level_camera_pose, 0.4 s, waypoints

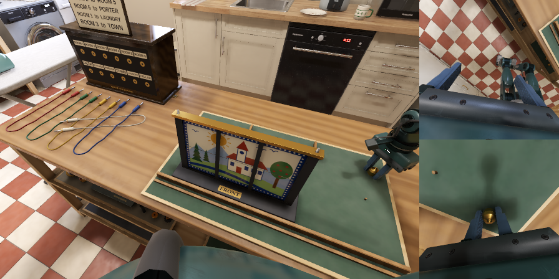R 524 532 386, 0 100 0, -29 0 96, 26. L -420 204 128, 0 100 0, 98 0 19, 110. Base. Head -11 45. Camera 1338, 0 71 71, 100 0 0
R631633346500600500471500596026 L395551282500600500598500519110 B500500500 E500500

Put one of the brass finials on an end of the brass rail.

R631629346500600500471500596000 E501500
